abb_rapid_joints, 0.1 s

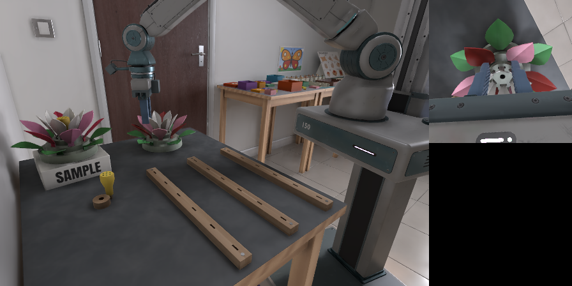R joints 22 51 -4 76 4 54 -11, 624 -252 870, -1 1 -100, -27 -96 0, 33. Torso joints 513. Base. Camera 700 497 1080, -35 -86 -37, -93 36 2
MoveAbsJ [21.6,51.0,-4.4,76.0,4.4,54.0,-11.2], vmax, fine, tool0;
g_MoveTo 32.6;
Set_torso [513.3];
Set_base [0.0,0.0,0.0];

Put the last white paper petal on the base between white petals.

! wait
